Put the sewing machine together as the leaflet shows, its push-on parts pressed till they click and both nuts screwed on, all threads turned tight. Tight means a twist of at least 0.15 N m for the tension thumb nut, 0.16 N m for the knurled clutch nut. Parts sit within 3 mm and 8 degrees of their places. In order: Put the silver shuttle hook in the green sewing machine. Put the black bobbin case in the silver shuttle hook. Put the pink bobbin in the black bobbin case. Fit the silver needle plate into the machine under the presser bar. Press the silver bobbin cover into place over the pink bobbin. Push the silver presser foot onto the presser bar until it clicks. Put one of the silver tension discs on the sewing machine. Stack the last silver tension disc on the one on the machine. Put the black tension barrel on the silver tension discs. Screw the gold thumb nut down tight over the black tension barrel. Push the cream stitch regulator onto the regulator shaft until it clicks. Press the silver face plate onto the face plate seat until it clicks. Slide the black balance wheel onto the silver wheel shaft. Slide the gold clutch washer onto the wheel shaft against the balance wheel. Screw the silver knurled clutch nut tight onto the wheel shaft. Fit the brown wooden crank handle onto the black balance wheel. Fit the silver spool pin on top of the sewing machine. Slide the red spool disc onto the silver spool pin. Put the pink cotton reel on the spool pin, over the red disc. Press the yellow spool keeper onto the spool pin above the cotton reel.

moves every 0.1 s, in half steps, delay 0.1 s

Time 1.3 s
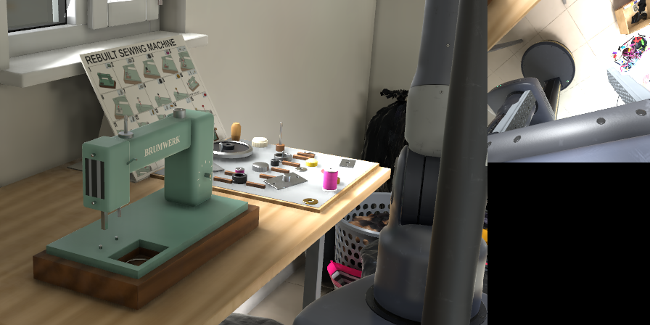C517 R591546582500600500572500569110e572488500

hold
B501497502
B504490506
B508480512
B512470518
B516461523
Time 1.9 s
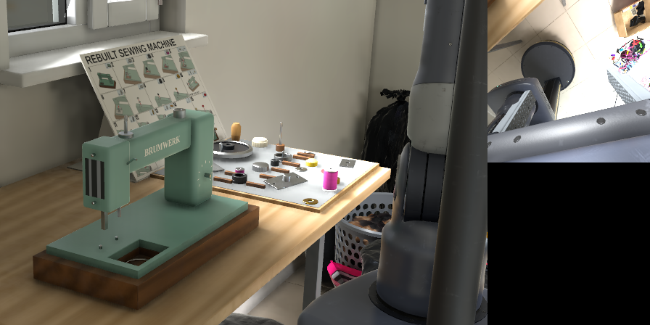C517 R591545588500600500570500571110e573488504

B520454527
B523447532
B524443534
B525440536
B526440537
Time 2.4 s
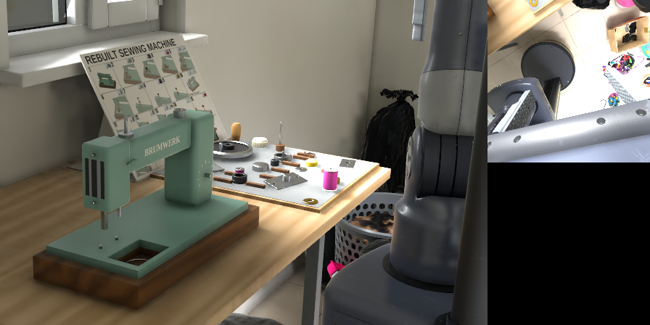C517 R591545613500600500563500578110e582488530

B526440537
B525441536
B524444533
B521450530
B518457526
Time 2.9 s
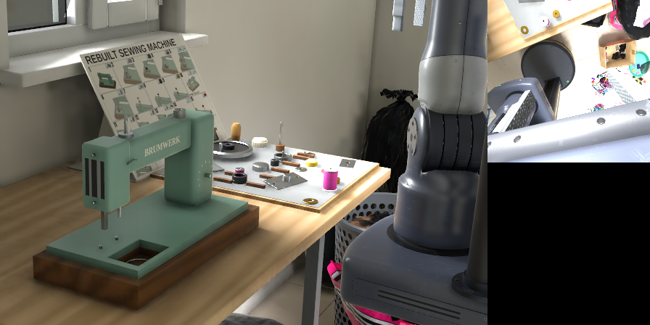C517 R585546649500600500551500586110e588488562

B514466521
B511475516
B506485509
hold
hold
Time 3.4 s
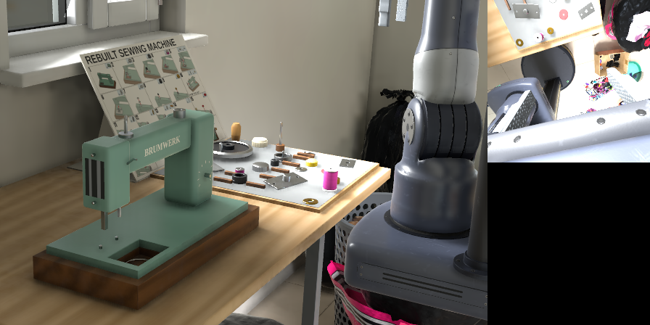C517 R581546664500600499545500589110e589488580

hold
hold
R498502502
R492510505502504500500
R485520509504510500494
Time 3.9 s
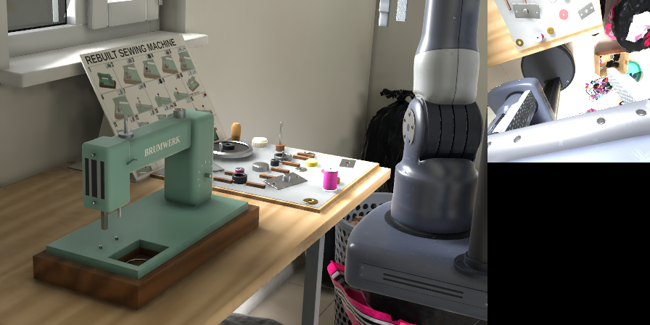C517 R581546663500600500545500589110e589488580

R469538516506518502500
R456556526508528501485
R446570530512536501500
R442574533514542503486
R441574535516548503500
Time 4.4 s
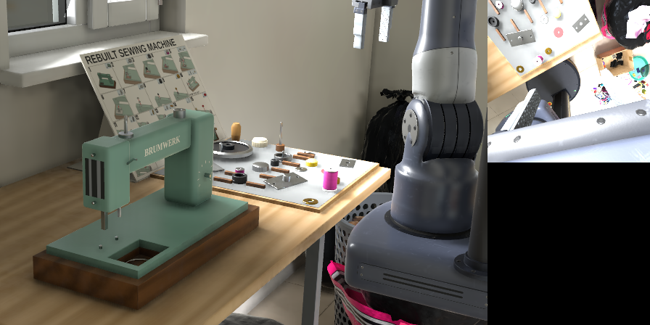C517 R572558669500600506563495578093e588488583

R441574535516550503486
R441574535516552505500
R441574535516554505486
R441574535516554505500
R441574535517554507500
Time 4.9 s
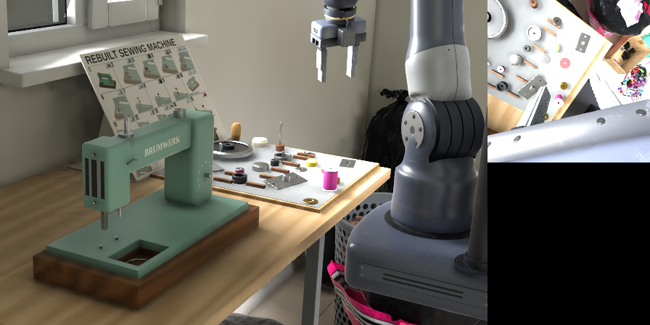C517 R554581679505598521593488533058e582490594

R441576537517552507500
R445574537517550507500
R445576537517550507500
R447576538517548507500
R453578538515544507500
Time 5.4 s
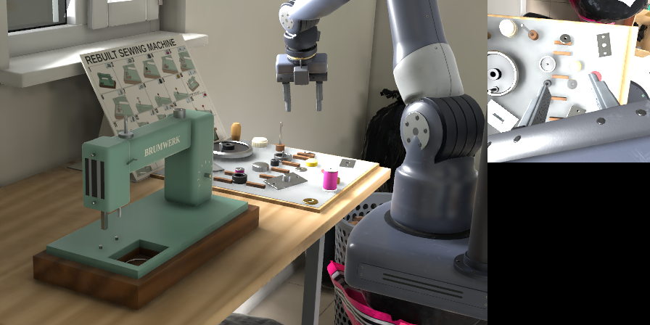C517 R538601689513594531598492484059e569498610

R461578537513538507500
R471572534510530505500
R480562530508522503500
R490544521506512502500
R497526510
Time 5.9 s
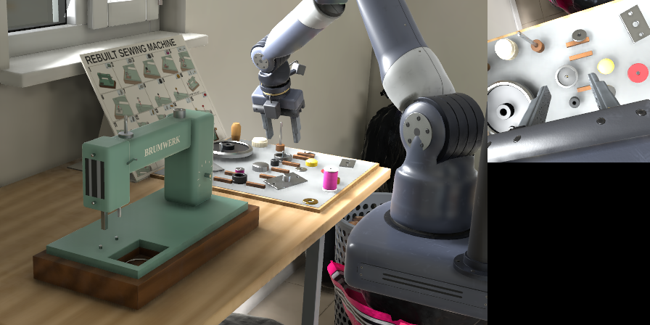C517 R529621698519592535589498455059e555511624

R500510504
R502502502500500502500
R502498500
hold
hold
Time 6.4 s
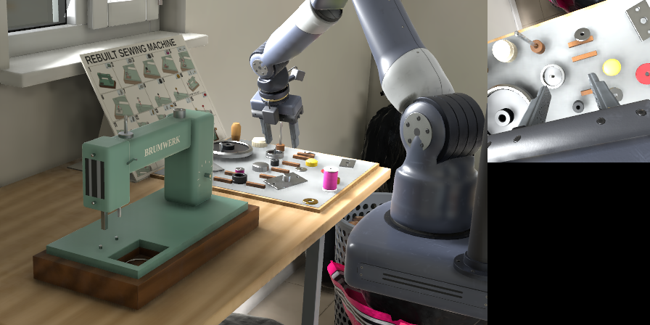C517 R529623700519591536589499455059e554514627

hold
hold
R502498498
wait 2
R498494498500504500500
R492488501500510500500
R485486509500516500500
R479490516500524500500
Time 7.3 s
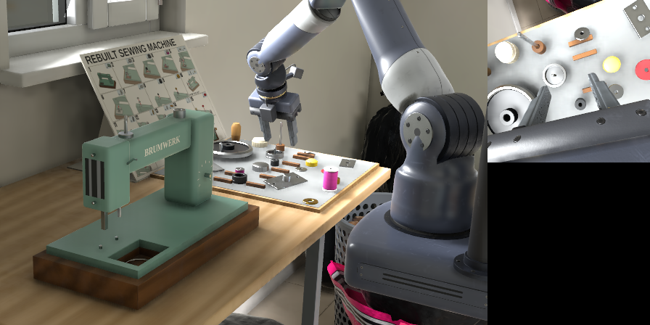C517 R527621700521591535587499450059e553514626

R482500522500526500500
R486508523502526500500
R491510519502518502500
R497508510502510502500
R502504504500506500500
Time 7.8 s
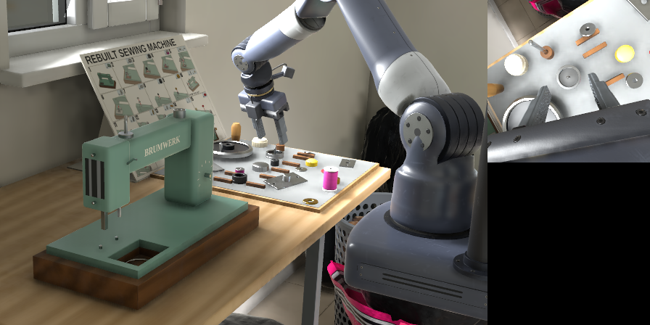C517 R523622705527591531575500434059e549521631

hold
hold
hold
R502506502
R504514504
R509524507
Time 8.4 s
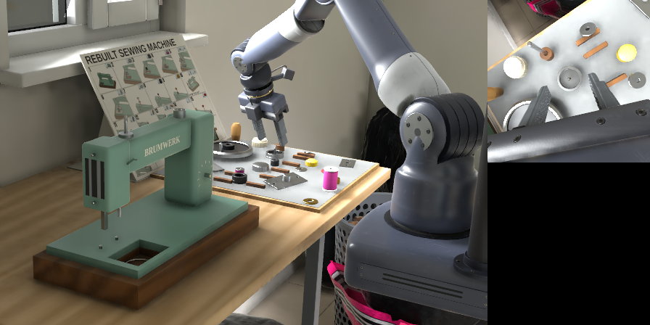C517 R523624706528591530574500432059e548522632

R511528509
R511526507
R508520505
R506514504
R504508502
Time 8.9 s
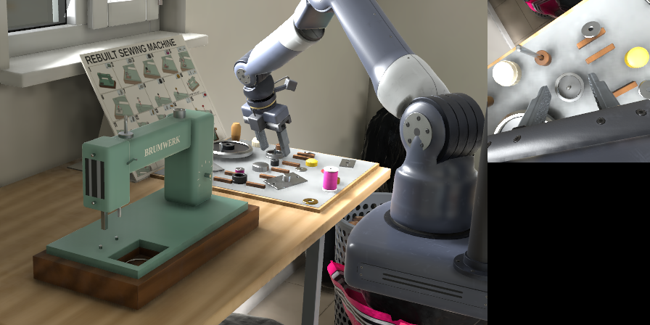C517 R525630708528591530574500432059e548526635

hold
hold
R500498500502500500460
R500498500502500500460
R502498498500500500460
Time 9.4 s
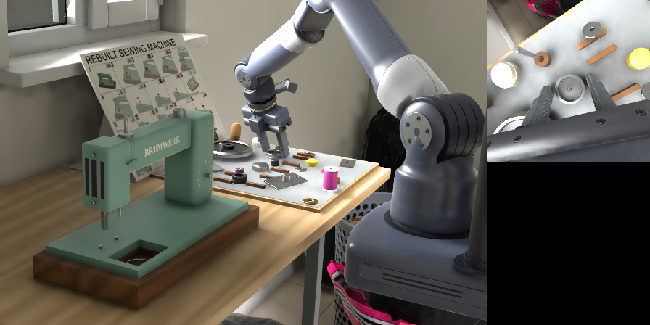C517 R526632708528591531574500432048e548527636

R502500498500500500460
R502500498500500500490
R502498498500500500490
R502500498500500500490
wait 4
R500492498
R500484496
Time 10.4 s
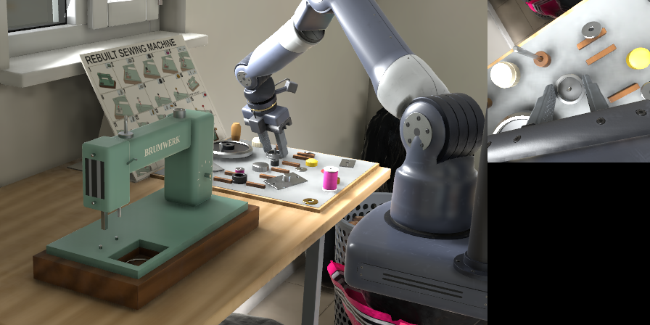C517 R526632708528591530574500432042e548527635

R499474482500498502500
R497466466500494502500
R496460446500490500500
R494460430500486500500
R493458414500482500500
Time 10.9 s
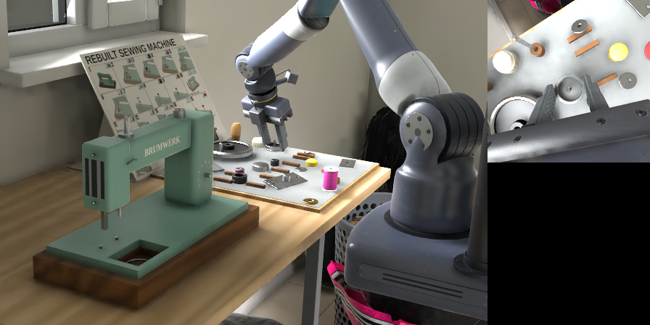C517 R525624699525591532577501437042e549519629

R493460408500480502500
R492460402500476502500
R492462402500474502500
R494462400500474500500
R494464398500472500500
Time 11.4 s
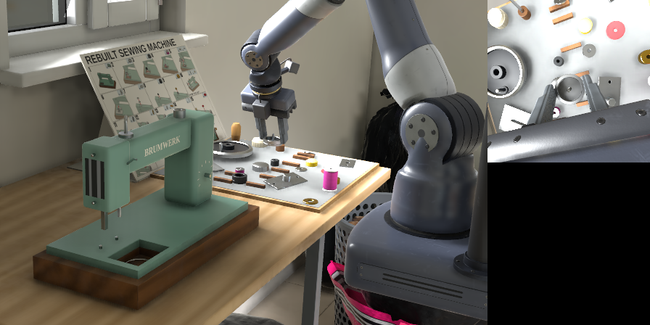C517 R522613674516591538589502455042e555503610

R492466396500470502500
R492468394500468502500
R492470396498468502500
R492472396498468500500
R490476394500466500500
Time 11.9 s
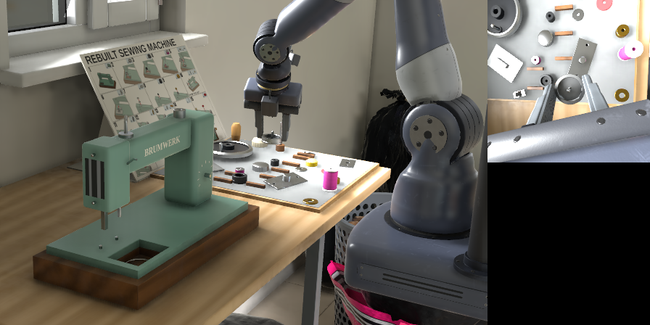C517 R521605645504591541598504483042e566492590

R487480393500466500500
R486482395498466500500
R483486393498464500500
R481490393498464500500
R477494393498464500500
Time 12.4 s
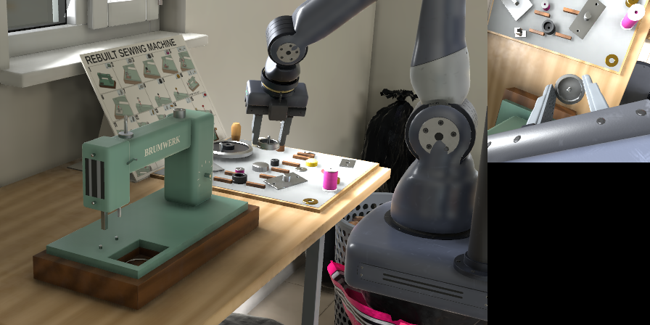C517 R517600616490591541599504515042e580488577

R471498392498464500500
R467502392498464500500
R464506395498464498500
R460510399498464498500
R452516400500464498500
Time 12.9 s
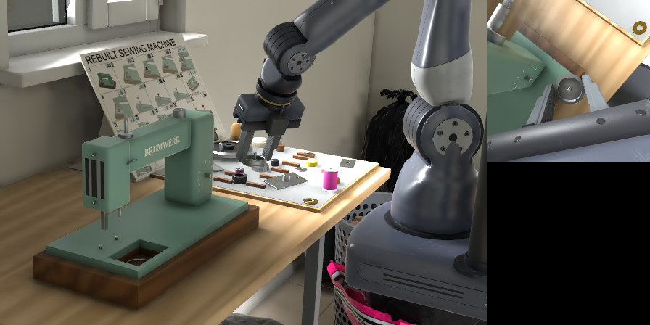C517 R510600590479591536590503544042e582488573

R448518402500466498500
R444520406500468498500
R441524408498468500500
R437526411498468500500
R433526413500470500500
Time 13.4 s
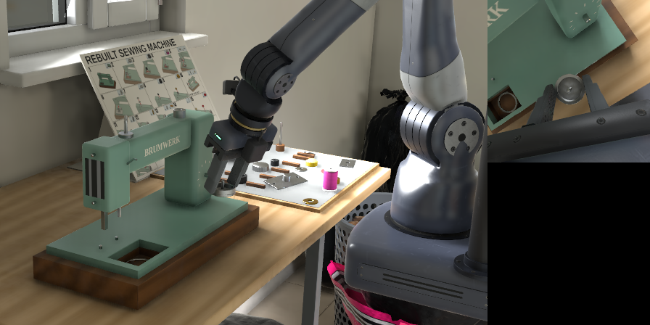C517 R495606561469591528569502572042e568490566

R431528417500472500500
R430530421500474498500
R432528429500476498500
R435526437500480500500
R442524446500488502500
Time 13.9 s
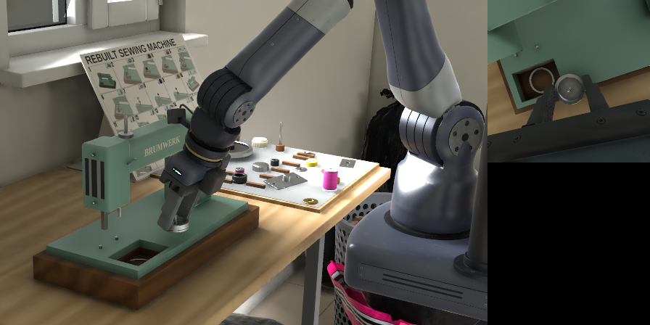C517 R477614540465591520550500587042e551498555

R448522458500494502500
R464516473500496500500
R481508485
R492502495
R498500498
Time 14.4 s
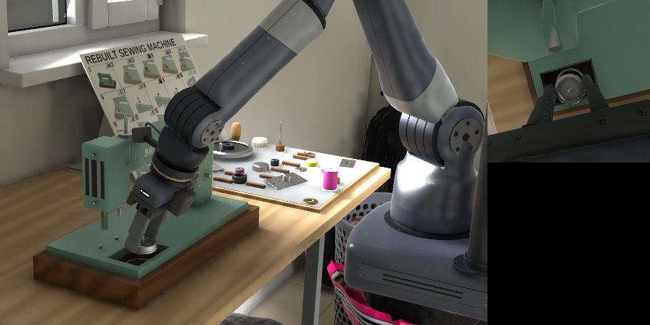C517 R467619531464591519546499589042e541506548

hold
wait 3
R502498504
hold
R502498504
hold
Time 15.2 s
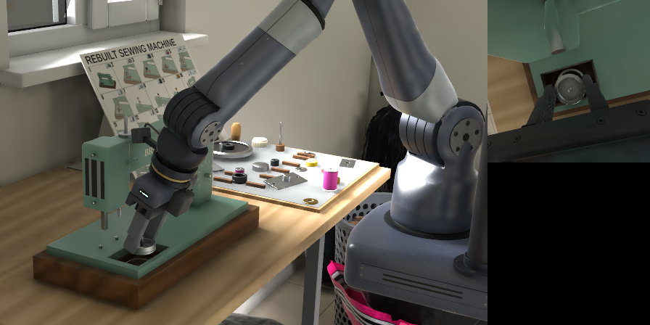C517 R466619531464591519546500589042e541506548

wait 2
R500498502
R498500502
R496504504
R496506504
R498506502
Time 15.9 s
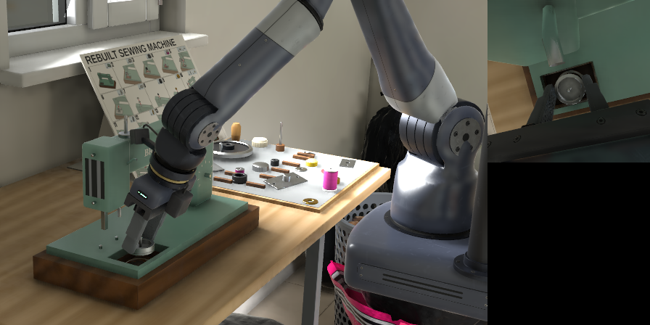C517 R466620532464591519546500589042e540506548

R500508502
R500510502
R502510502
R502508500498500502500
R502508500
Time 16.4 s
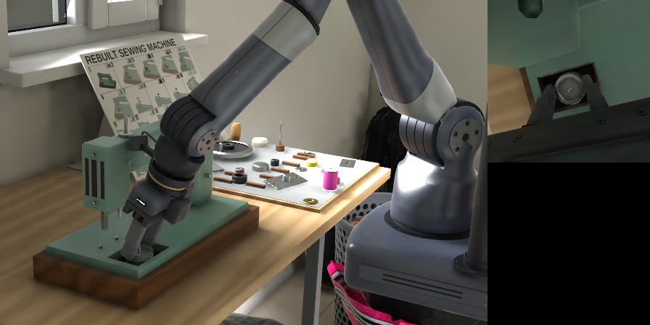C517 R465622532464591519546500589042e539508548

R502510502
R502510502
R502510502
R502510502
R502508502
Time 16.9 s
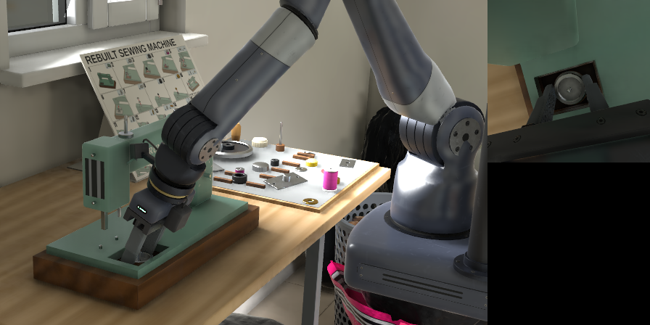C517 R465625532463591518546501589042e537509547

R502506500
R502504500
R500504502
hold
hold
R502498502
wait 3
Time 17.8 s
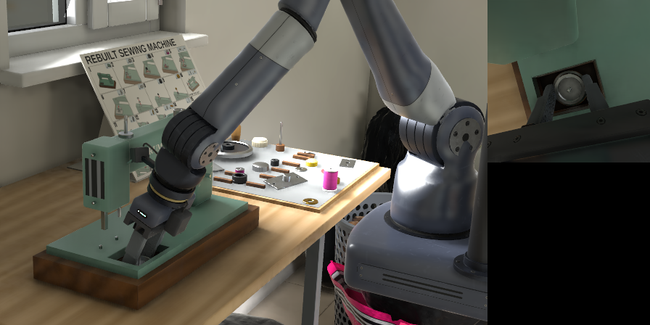C517 R465627532463591518546501589042e536510547

hold
hold
R500500500500500500511
hold
hold
R502498502
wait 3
R504492500
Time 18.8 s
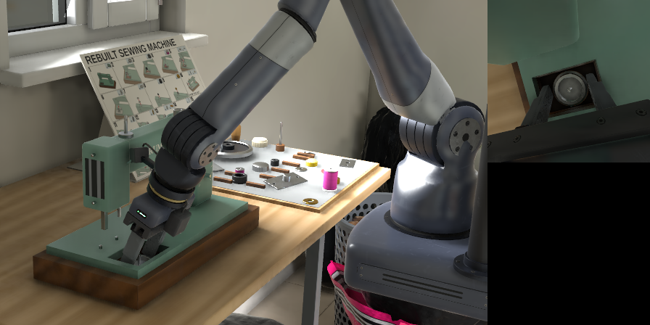C517 R465627532463591518546500589053e536510547

R508482499
R516470499
R522460502500500498500
R529454514
R538454529
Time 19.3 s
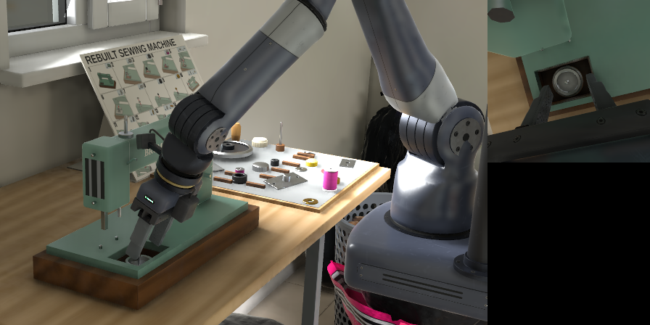C517 R469620532464591518546500589053e541506548

R550456548
R557460562
R560464573
R560470579500500500497
R561476583
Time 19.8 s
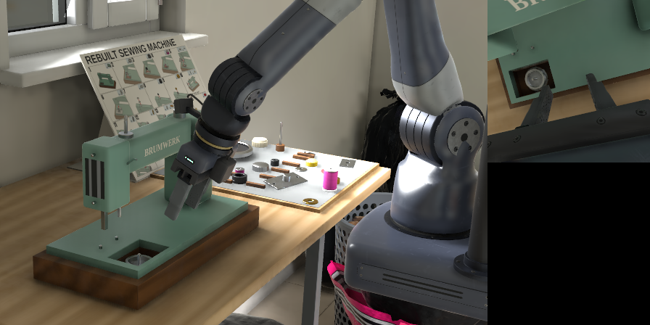C517 R481610545464591518546500589053e556495559

R561480587
R557484588502502500500
R553488592
R549492592
R548496597
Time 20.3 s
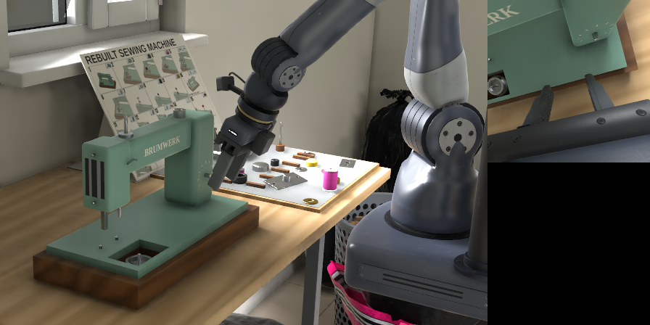C517 R498605571464591518546500589050e573489570

R542500597500500500497
R538504599
R532508602
R526510604
R518514603
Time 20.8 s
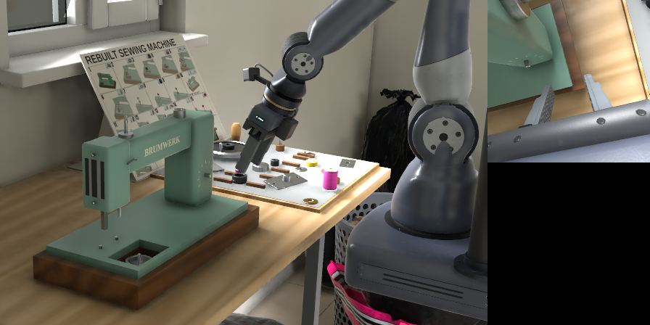C517 R508606598464592517546501589047e582488575

R514518605
R508522606
R504526606
R498530606
R496532603
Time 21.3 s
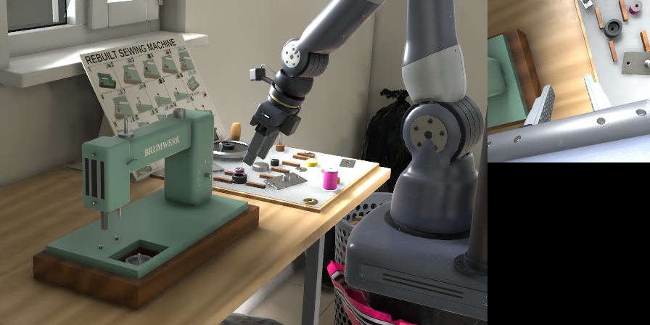C517 R511612626463592517545502589047e574490585

R490534601
R486536595
R485536583
R485532569502500500500
R488522547
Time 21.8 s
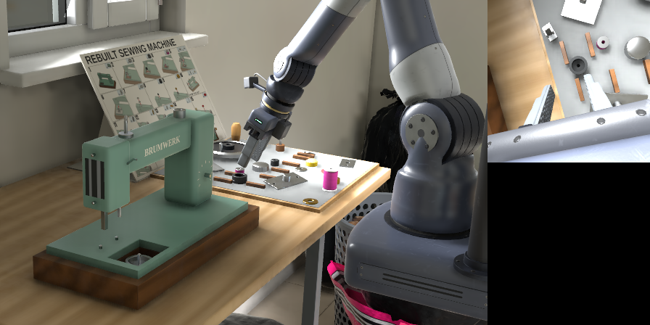C517 R507621650463592517545502589047e562497604

R492514527
R497506510
hold
R500500500
hold
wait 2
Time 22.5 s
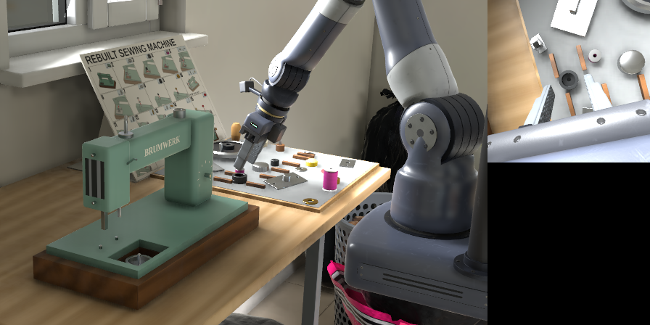C517 R506624656464591518545501589047e559501610

R500498498
hold
hold
R502500498
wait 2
R496508502
R492518505
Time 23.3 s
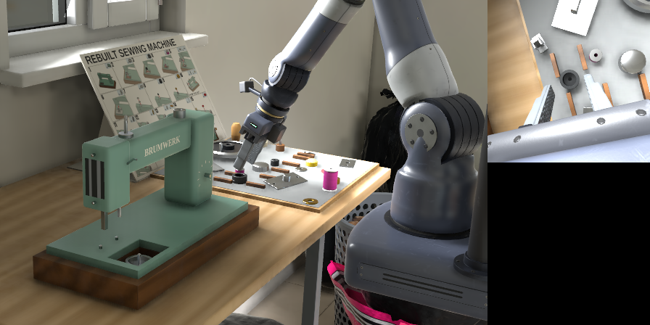C517 R505624655463591518545501589047e559501609

R488526505
R488528505
R492520505
R496512502
hold
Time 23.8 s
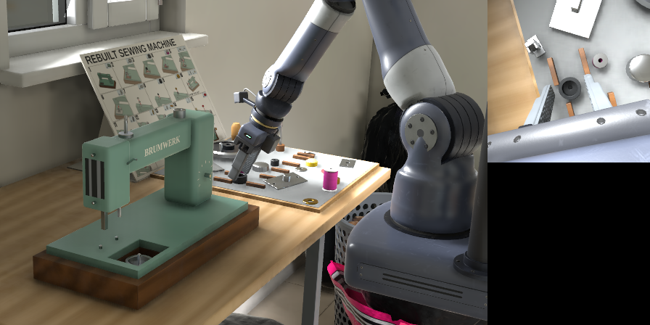C517 R503630657464591518545501589047e554505614

hold
hold
R502498500500500498460
R502498500500500498460
R500498500502500500460
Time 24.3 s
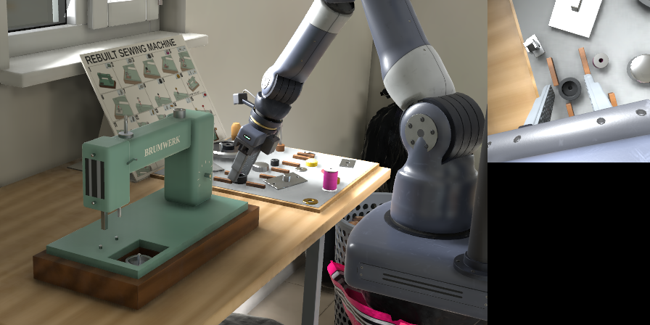C517 R503631657464592518545501589047e554505614

R500500500502500502462
R502500500500500500500
R502500500
hold
hold
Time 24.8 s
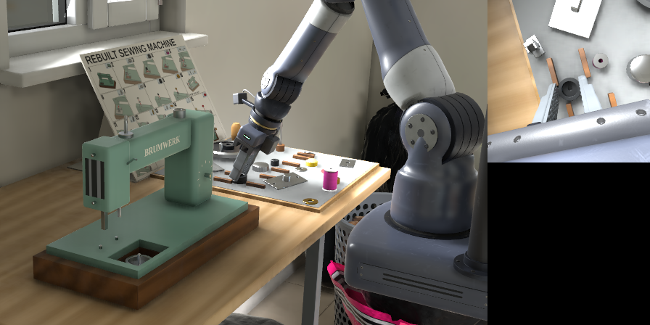C517 R503631657464592518545500589031e554505614

R500492498
R502484496
R505470490
R506456477
R510446455
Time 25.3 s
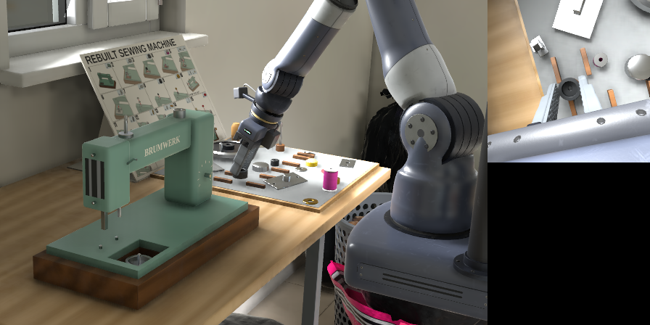C517 R503626655464592518545500589031e555503611

R515444437
R516448420
R515454411
R514462405
R510468403
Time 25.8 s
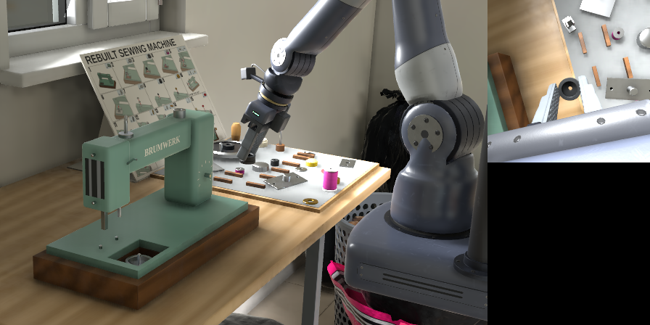C517 R507613635465592519546499589031e566493594

R506472399
R502476398
R498482398
R494486396
R488488395
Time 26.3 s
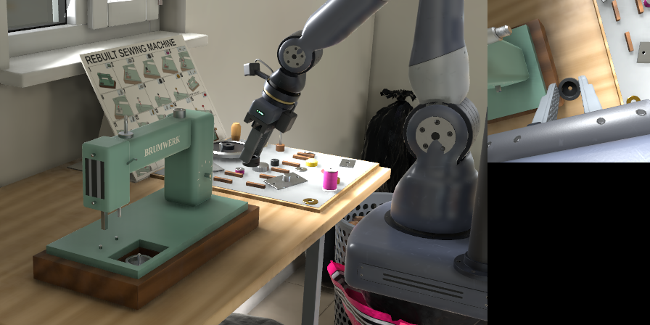C517 R508606611465592519546499589031e579488578

R482492395
R476498396
R472502398
R466504398
R462506401
